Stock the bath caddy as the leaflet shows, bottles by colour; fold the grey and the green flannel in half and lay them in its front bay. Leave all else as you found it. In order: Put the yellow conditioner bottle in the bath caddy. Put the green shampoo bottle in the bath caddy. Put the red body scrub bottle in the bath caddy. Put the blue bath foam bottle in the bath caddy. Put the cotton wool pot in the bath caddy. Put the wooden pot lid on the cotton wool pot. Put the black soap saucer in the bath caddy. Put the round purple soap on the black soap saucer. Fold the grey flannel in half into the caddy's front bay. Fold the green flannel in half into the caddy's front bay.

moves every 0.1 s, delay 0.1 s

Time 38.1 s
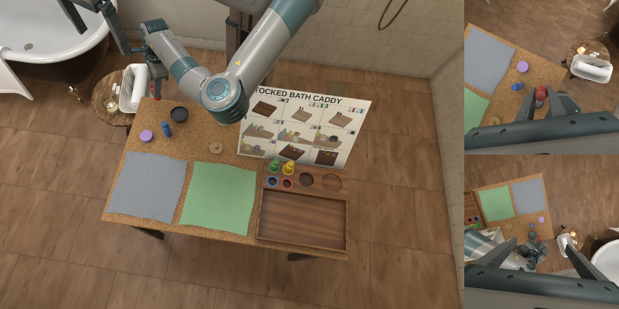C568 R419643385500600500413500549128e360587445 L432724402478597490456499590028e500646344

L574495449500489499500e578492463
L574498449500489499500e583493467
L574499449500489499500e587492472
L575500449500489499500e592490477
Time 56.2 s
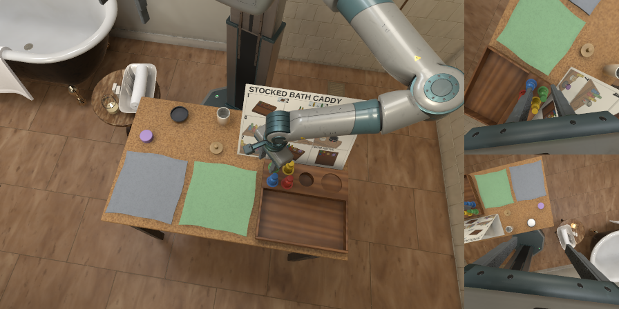C568 R428643411500600500413500549128e357584457 L530728336502600501446500584056e608627336

L436494563502495497507
L436498565503495497500e412517476
L440502569503495497508e409521482
L446507573503495498500e411524489
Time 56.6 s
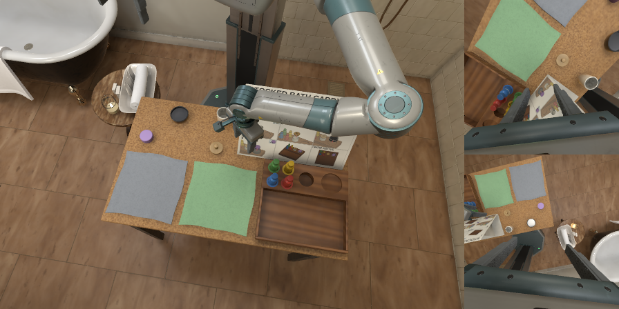C568 R428643411500600500413500549128e357584456 L510727355505600503441500581071e586630327

L457514579502495498508
L469520583502495498500
L480526581502496498505
L488532574503496498500
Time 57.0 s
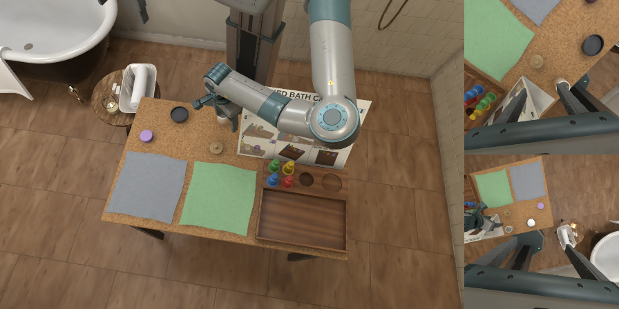C568 R427643411500600500413500549128e357584456 L497731379508600505437501578084e558639325

L493534557502497499500
L497534538
L499528520
L501521508
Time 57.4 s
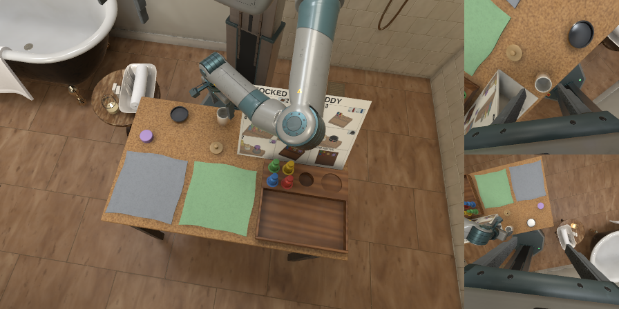C568 R427643411500600500413500549128e357584457 L494742396510599507435501576084e543654330

L501514503
hold
hold
hold
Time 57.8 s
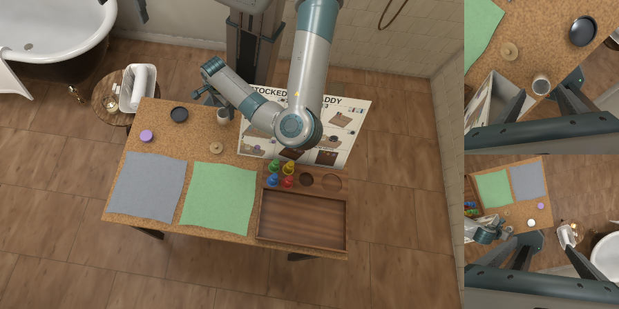C568 R427643411500600500413500549128e357584457 L494746397509599508435500576084e543658331

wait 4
L502500500
hold
hold
hold
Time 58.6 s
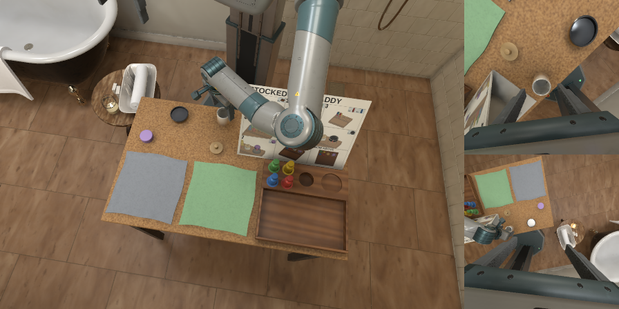C568 R427643411500600500413500549128e357584457 L494746397509599508435500576084e544659331

hold
L501503500
L500508500e500501500
L500517500
L500524500
L501524500
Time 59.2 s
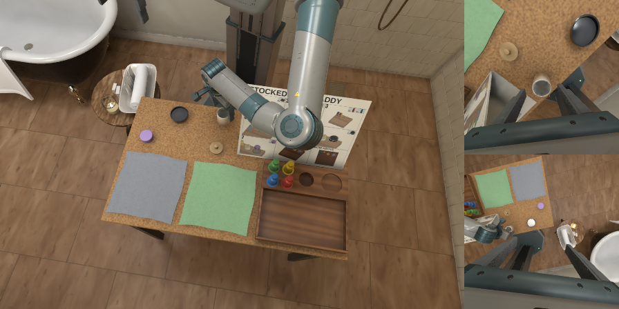C568 R427643411500600500413500549128e357584457 L494748397509599508435500576084e544659332

L501520500
L501512501
hold
hold
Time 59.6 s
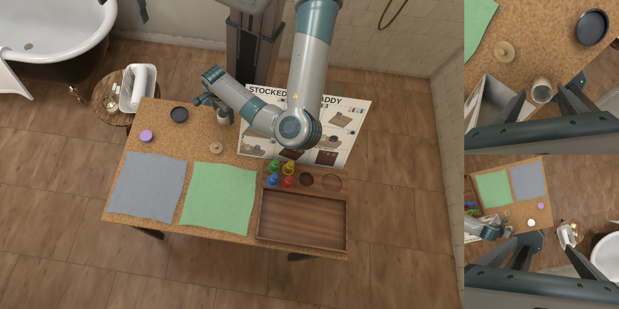C568 R427643411500600500413500549128e357584457 L494756396509599508435500576084e544663333

L501500501500500500460
L501500500500500500460
L501499500500500500460
L501499500500500500490
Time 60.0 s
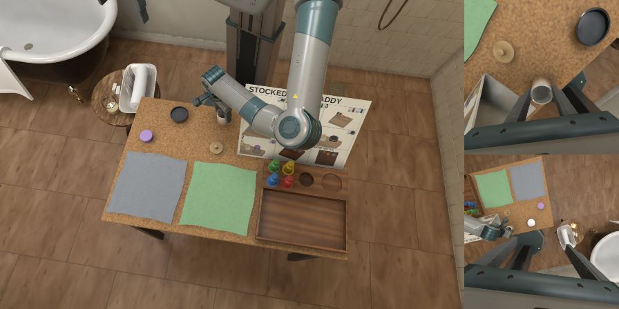C568 R427643411500600500413500549128e357584457 L494756397509599508435500576053e544664334

L501499500500500500490
L501499501500500500490
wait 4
L501490500
L500479500
L500457500e497474489
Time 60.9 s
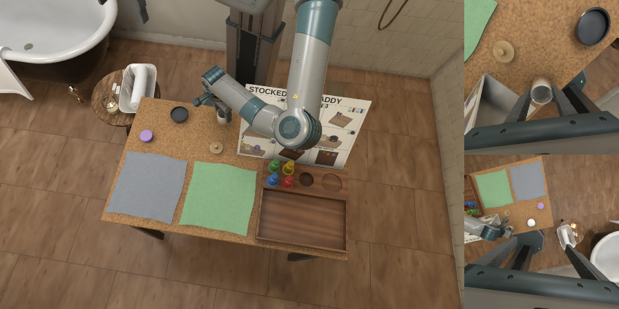C568 R427643411500600500413500549128e357584457 L494756397509599508435500576053e544663333

L501438500e495461485
L501423498e495449482
L503417492e499441482
L506422476500502499500
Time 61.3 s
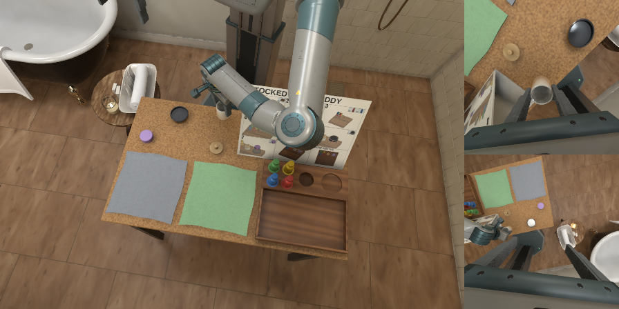C568 R427643411500600500413500549128e357584457 L494740396509599508435500576053e543654330

L509433459500504499500
L513453440500506500500
L517471426500506500500
L525485419500507500500
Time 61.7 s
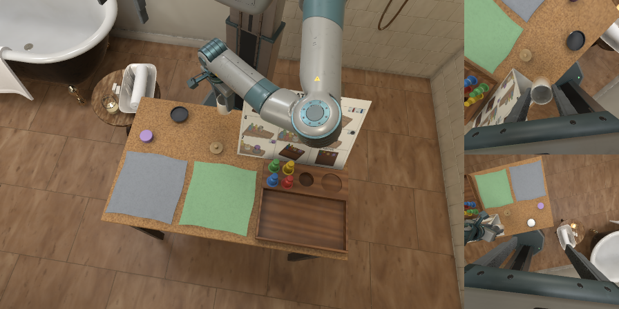C568 R427643411500600500413500549128e357584457 L496718386510599508437500578053e550635324

L535493419500508500500
L549496427500509500500
L563498437499509500500e583485516
L574499449499508500500e587487523
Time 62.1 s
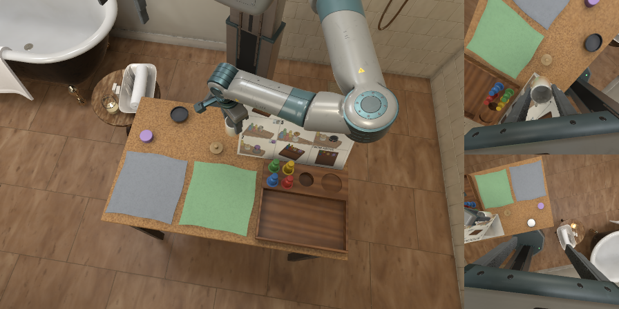C568 R427643411500600500413500549128e357584457 L505715361510599508444499583053e574627324

L581499458499508500500e589489530
L585499464499508499500e587491536
L586499467499508499500e584493542
L585500467499508499500e578494546
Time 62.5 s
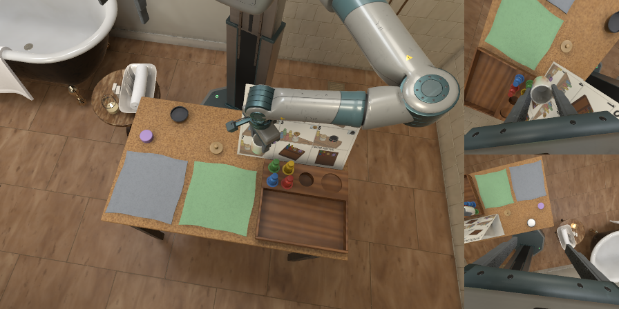C568 R428643411500600500413500549128e357584457 L528715346510599507451499587053e603623333

L585504468500508499500e570496548
L581514470500507499500
L575528473500507499500
L561546479499506499500
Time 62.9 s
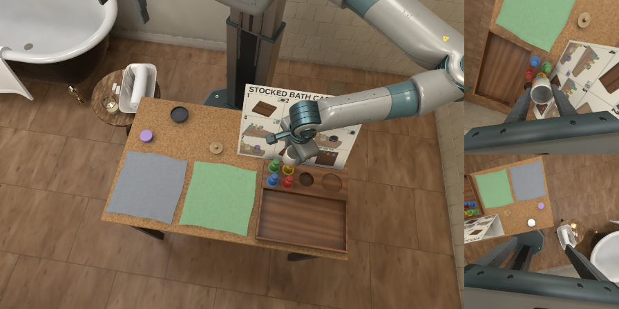C568 R428643411500600500413500549128e357584457 L555716335511599506459499591053e626621348

L545558484
L527555491
L514545496499501500500
L505530499
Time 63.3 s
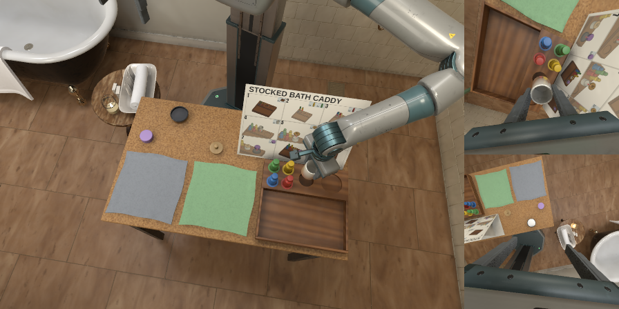C568 R428643411500600500413500549128e357584457 L570730329511599505463499593053e633625354

L501519501
L500510502
L500505501
L500502501
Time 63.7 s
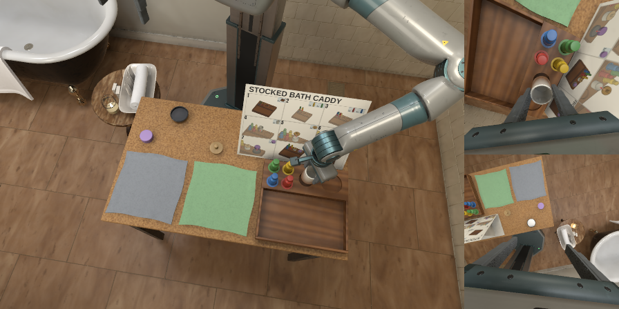C568 R428643411500600500413500549128e357584457 L573740328511599505464500593053e632628353

hold
hold
hold
hold
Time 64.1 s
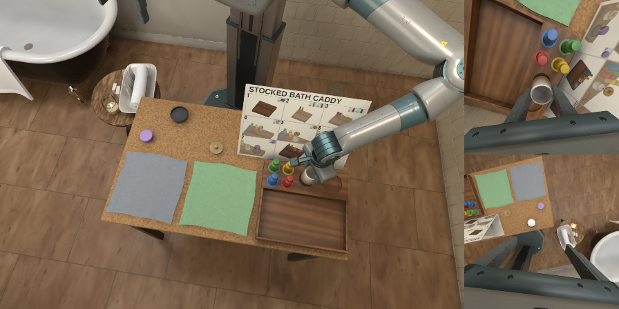C568 R428643411500600500413500549128e357584456 L573741328511599505464500593053e631628353

hold
L499498502
L498498502
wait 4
L499502502
L499505502e493501494
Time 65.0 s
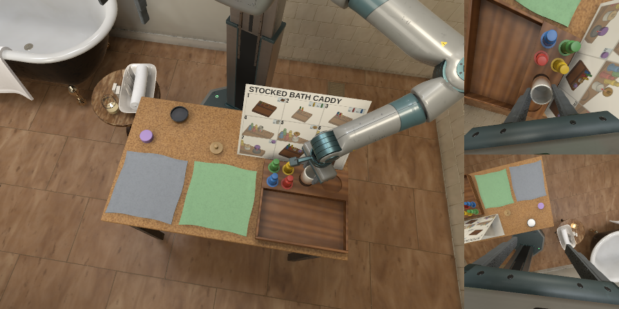C568 R428643411500600500413500549128e357584456 L572741328511599505464500593053e631628353

L499511502e492502493
L499515501
L500517501
L500518501
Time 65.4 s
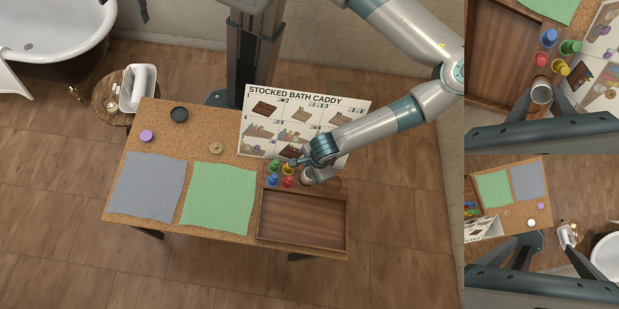C568 R428643411500600500413500549128e357584456 L572744329511599505464500593053e630629351

L500517501
L500516501
L500513502
L499510501
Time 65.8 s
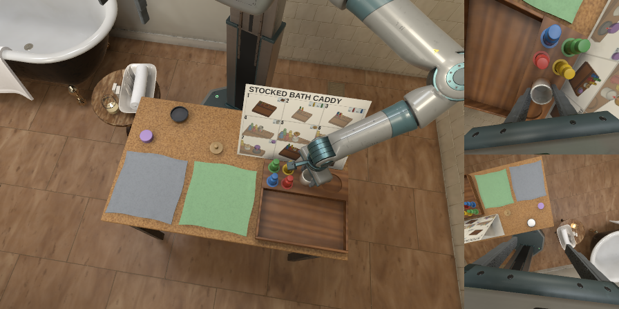C568 R428643411500600500413500549128e357584456 L572749328511599505464500593053e627631350

L500506501
hold
hold
L499499502
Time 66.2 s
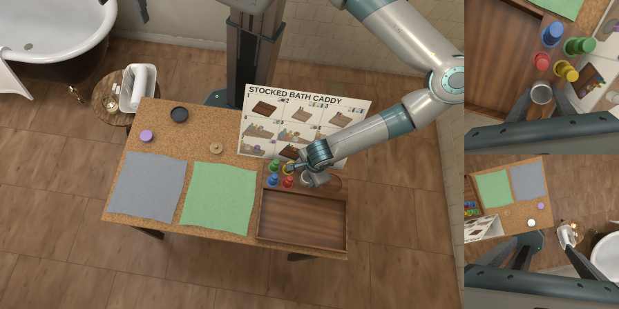C568 R428643411500600500413500549128e357584456 L572753328511599505464500593053e626632349

hold
hold
L499499501500501500513
hold
hold
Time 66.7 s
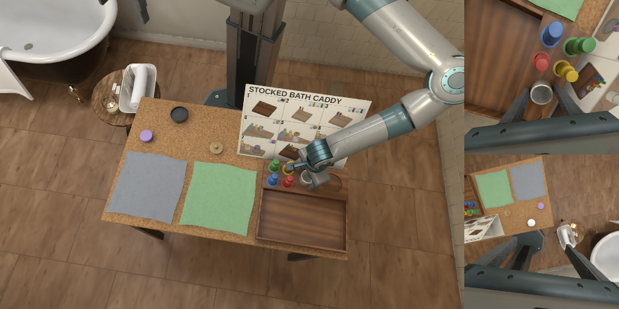C568 R428643411500600500413500549128e357584456 L572753329511599504464500593066e626632349

L500499501500500500500
L500498501
L500491501
L499481502
L495463503500499500500
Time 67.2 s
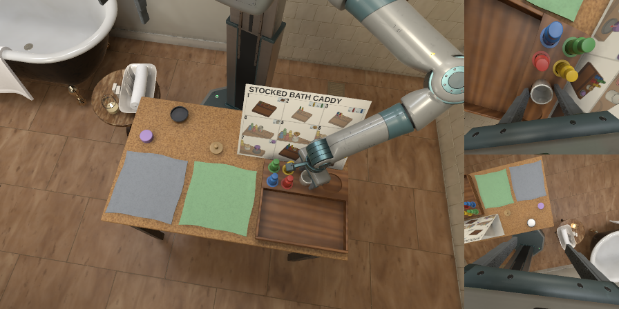C568 R428643411500600500413500549128e357584456 L572752328511599504464500593066e626632349

L489448506500497500497
L475441512500494501500e506483503
L461443518500491501497e496485494
L445456525499487502500e478492481
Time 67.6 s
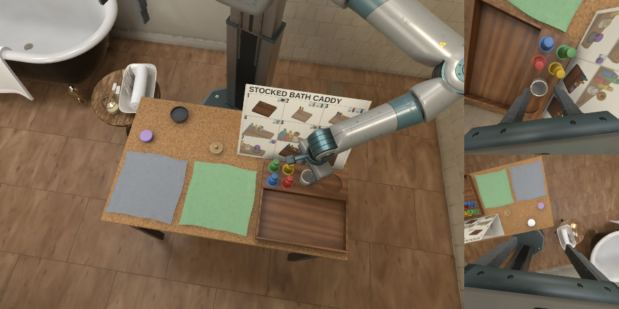C568 R428643411500600500413500549128e357584456 L568738330510599504461500592060e630628352

L433471529499484502496e464497470
L425485532499482502500
L422493533499482502497
L421497534499482503500
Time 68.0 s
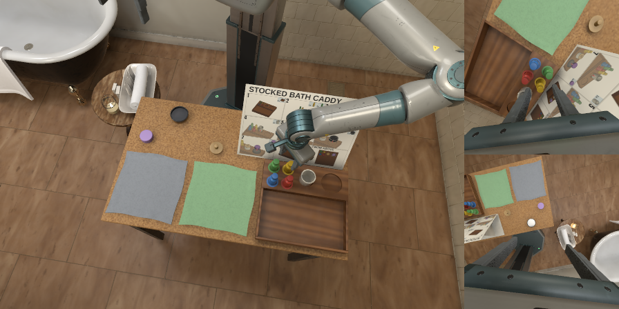C568 R428643411500600500413500549128e357584456 L547728338508600504446500584053e622626344

L421498535498481503500e432516464
L421498536498481503500e427517467
L421499535498481503494e423516470
L421502535498481503500
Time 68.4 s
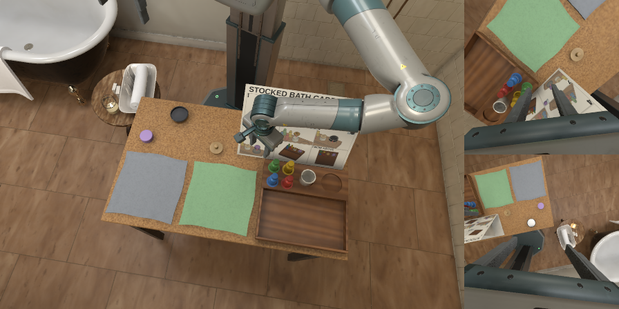C568 R428643411500600500413500549128e357584456 L526728347505600504432501573054e601631333

L422507534498482503500
L427519532498483503500
L434532528498485503497
L450548522498488502500e442543504
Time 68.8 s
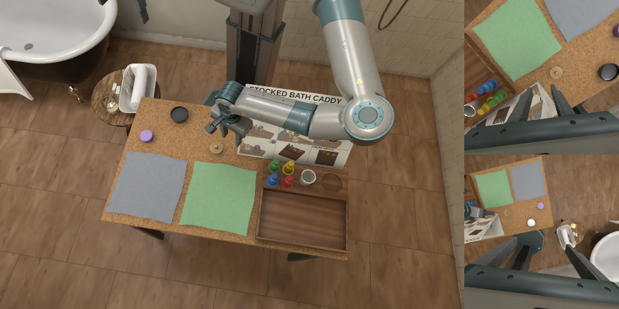C568 R427643411500600500413500549128e357584457 L499731358502600502418501557044e576638326

L465557516499491502500e457543509
L480553510
L491542505
L498528502499499501500
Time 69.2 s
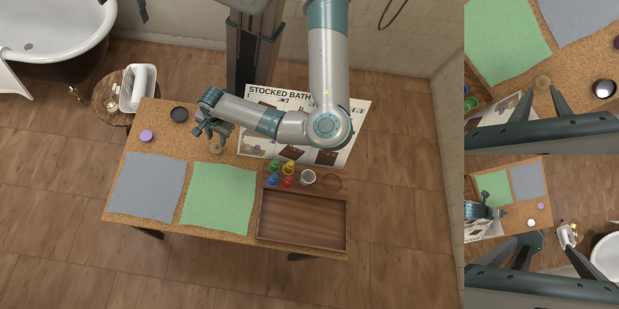C568 R427643411500600500413500549128e357584457 L487748364501600501413500549045e560651328

L500518501
L500510500
hold
hold
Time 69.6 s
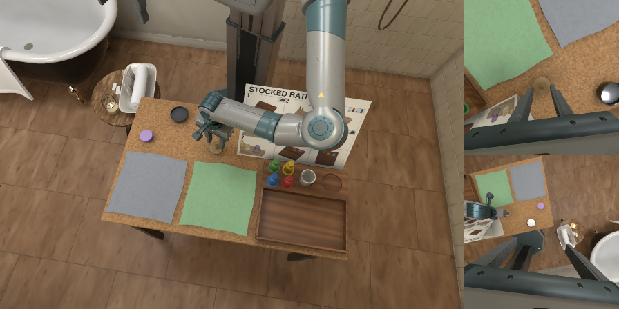C568 R428643411500600500413500549128e357584457 L487754364500600500412500548045e558656329

hold
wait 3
L502499500
hold
hold
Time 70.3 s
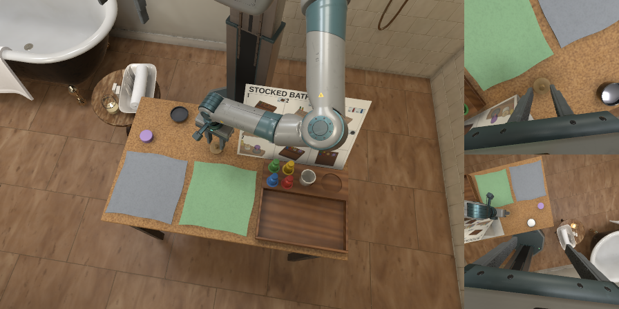C568 R427643411500600500413500549128e357584457 L487754363500600500412500548045e558656329

hold
hold
L501507500
L500515500
L500522500
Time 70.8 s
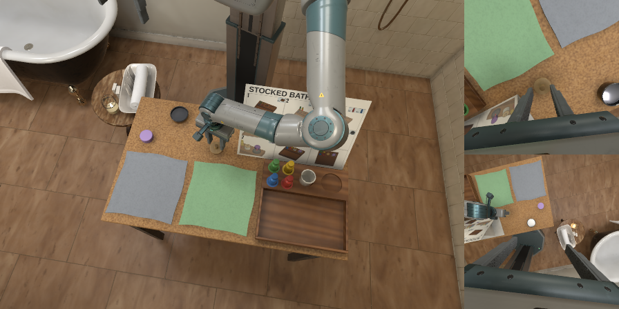C568 R427643411500600500413500549128e357584457 L487755363500600500412500548045e559656329

L500523500
L501517501
hold
hold
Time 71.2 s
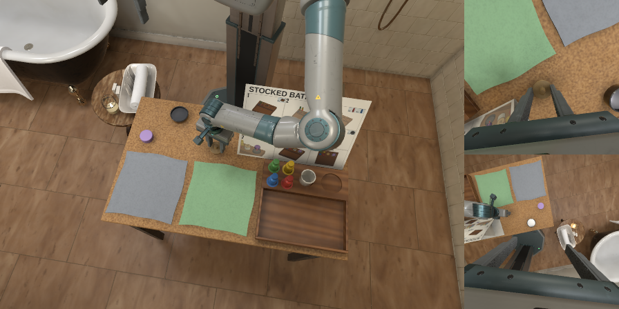C568 R427643411500600500413500549128e357584457 L487761363500600500412500548045e558660331

L501500501500500500460
L501500501500500500460
L501499500500500500476
hold
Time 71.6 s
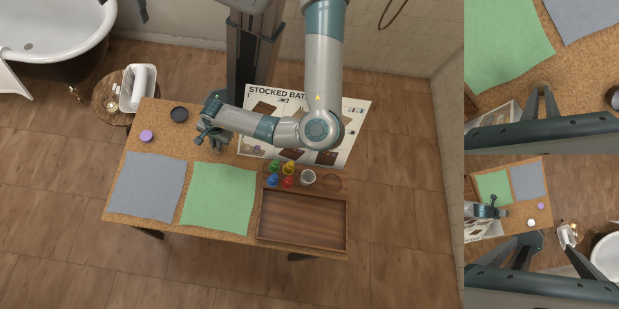C568 R427643411500600500413500549128e357584457 L487762363500600500412500548014e558661331

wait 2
L501491501
L503482500e502487495
L512468496
L524457491
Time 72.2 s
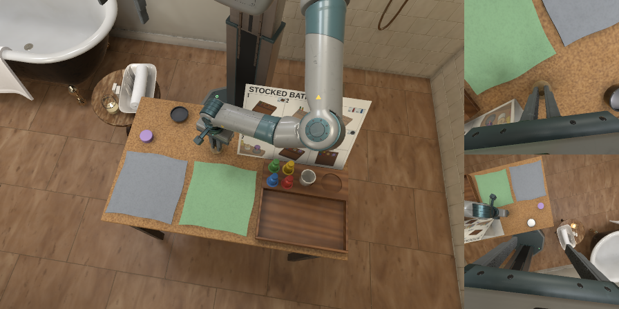C568 R427643411500600500413500549128e357584457 L487761363500600500412500548014e559660331

L538448486
L549442481
L556441478e565452497
L561444477e571451503
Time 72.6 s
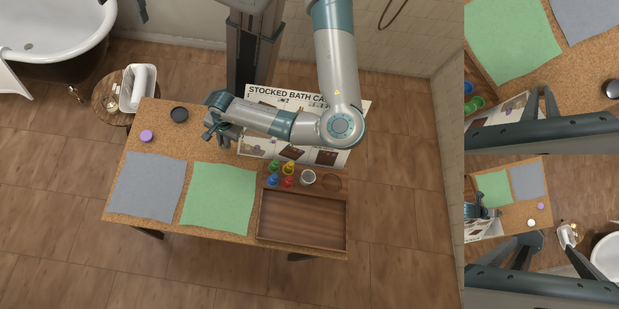C568 R427643411500600500413500549128e357584457 L496746359500600500412500548014e570649328

L566452475e576454511
L570461473
L575473471
L578483470
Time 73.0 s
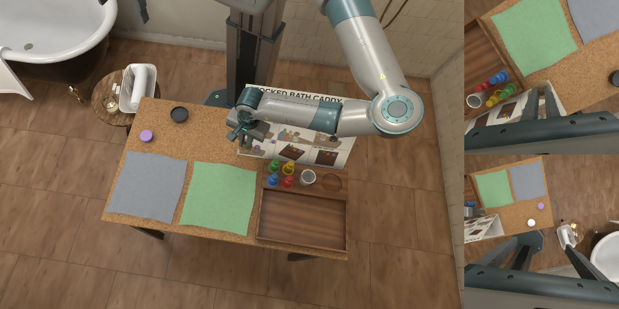C568 R428643411500600500413500549128e357584457 L516730351499600500413499548014e594635330

L580491469
L581496468
L581499468
L579503469e556487547
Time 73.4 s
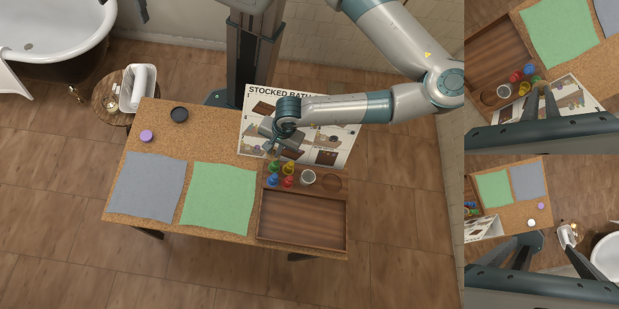C568 R428643411500600500413500549128e357584457 L537726342500600500413499548014e620628343

L573514472
L564525475
L548529482
L532526488
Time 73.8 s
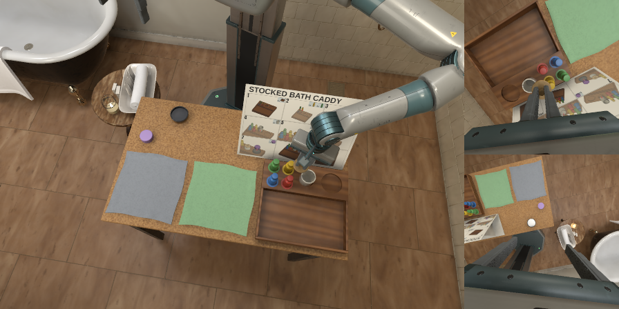C568 R428643411500600500413500549128e357584457 L564729332500600501413499548014e636625357

L517519494
L508513497
L503509500
L501506501
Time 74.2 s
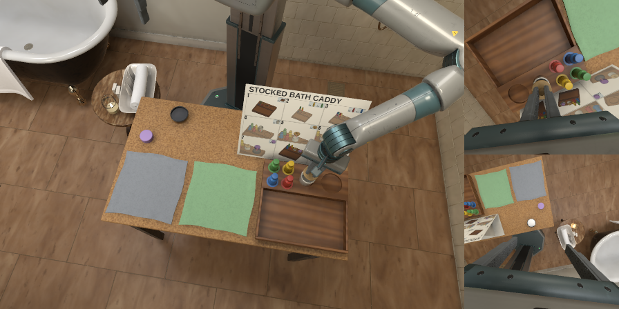C568 R428643411500600500413500549128e357584457 L571736328500600501412500548014e638626360

hold
hold
hold
hold
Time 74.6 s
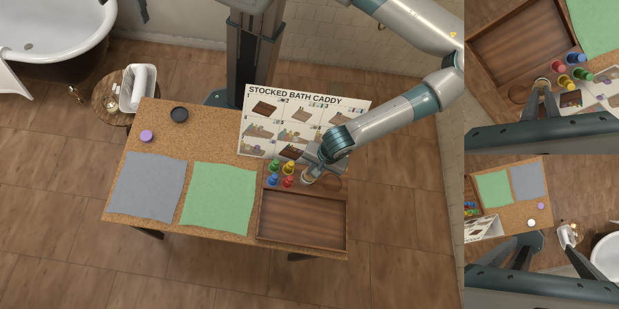C568 R428643411500600500413500549128e357584457 L572739328500600500412500548014e638627359

hold
hold
L498498502
hold
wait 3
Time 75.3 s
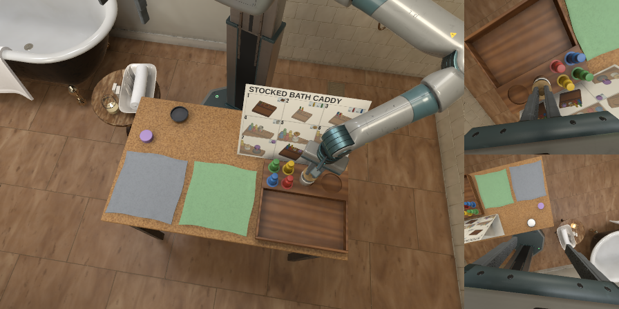C568 R428643411500600500413500549128e357584457 L572739328500600500412500548014e638627359

L499501502
L499504502
L499510503
L499513502
L499514502
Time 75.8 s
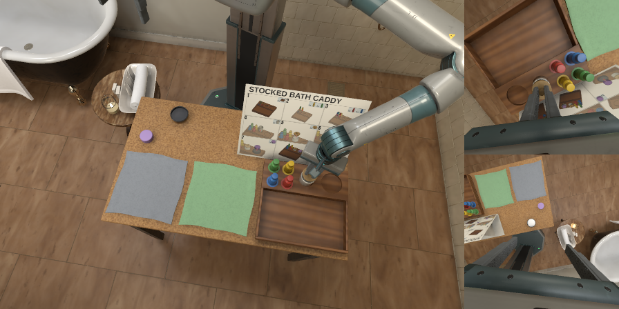C568 R428643411500600500413500549128e357584457 L571740328500600500412500548014e637627359

L499511501
L500509501
L500506501
L500504502
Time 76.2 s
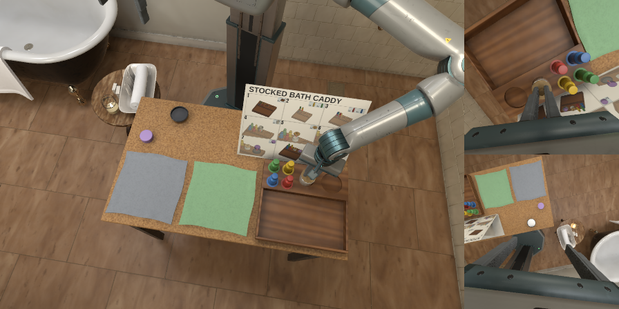C568 R428643411500600500413500549128e357584457 L571744328500600500412500548014e636629357

hold
hold
hold
L499499501500500500513
hold
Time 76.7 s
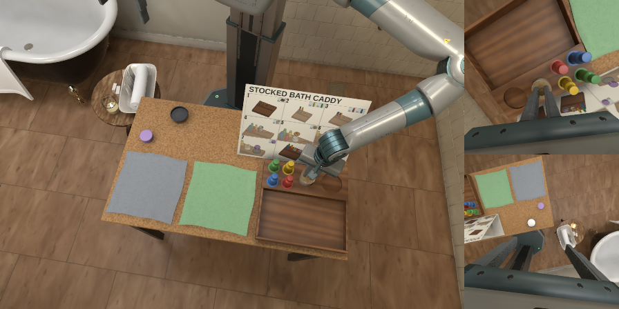C568 R428643411500600500413500549128e357584457 L571745328500600500412500548014e635629357

L499499501
hold
L500495501
L500487501
L495476504
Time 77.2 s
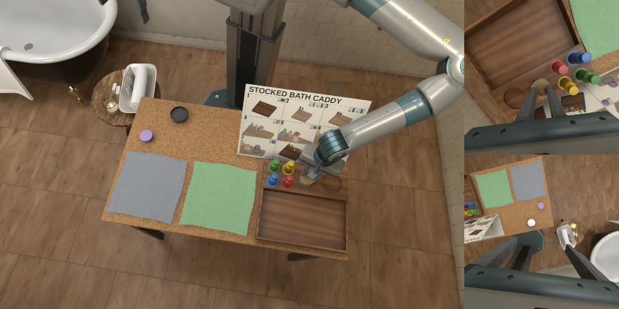C568 R428643411500600500413500549128e357584457 L571745329500600500412500548027e635629357

L487466509
L474466517500500500507
L459474525e483499483
L446485533500500500511e470504471
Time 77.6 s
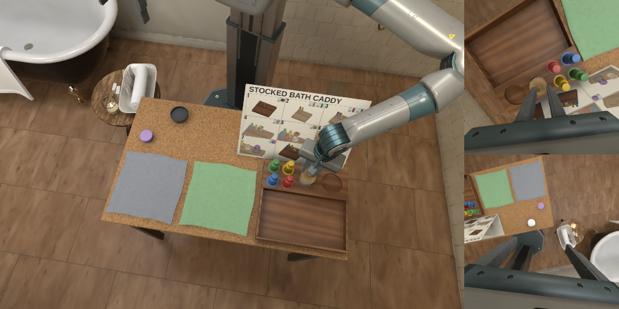C568 R428643411500600500413500549128e357584457 L568737330500600500412500548032e637627358

L436493538e456509461
L430497541500500500509e447513456
L428499544
L427499545501500500509
